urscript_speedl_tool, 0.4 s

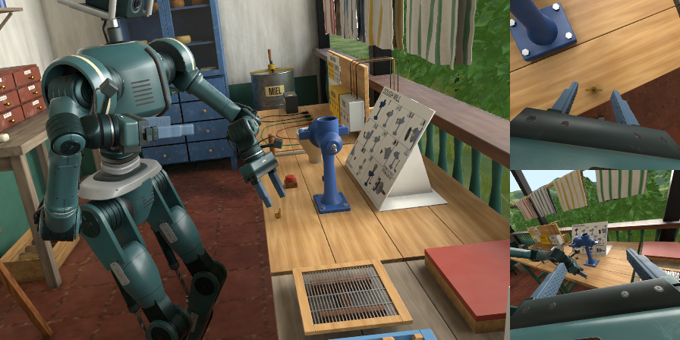R -185 203 913, 84 14 52, 53 -1 -85, 110. L 1 500 1190, 36 90 -23, -56 1 -83, 60. Base. Camera 560, -4 33 94, 99 11 0

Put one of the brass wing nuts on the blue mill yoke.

speedl(in_tool([0.000, 0.000, 0.000, 0.00, 0.00, 0.00]), a=5) # right
rq_move(0) # right
speedl(in_tool([-0.019, 0.001, 0.064, -0.04, 0.00, 0.06]), a=5) # left
rq_move(115) # left
set_base([0.000, 0.000, 0.000])
